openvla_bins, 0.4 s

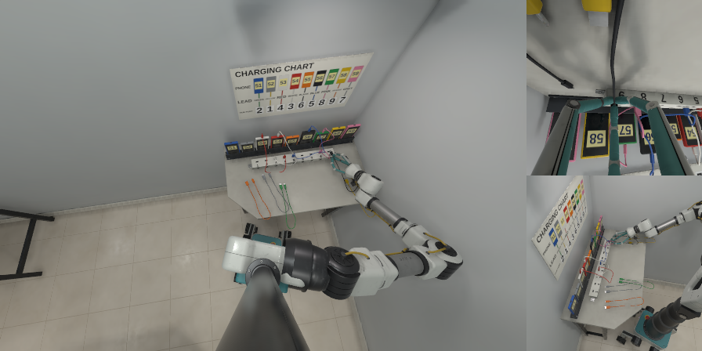R 418 -103 1156, -31 -50 81, -91 -8 -40, 5, tips 0 -6 201, 5 4 201, -12 7 200. Base. Camera 1078, -1 -36 -93

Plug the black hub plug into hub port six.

128 128 128 128 128 128 0 128 134 125 121 123 124 138 122 125 128 128 128
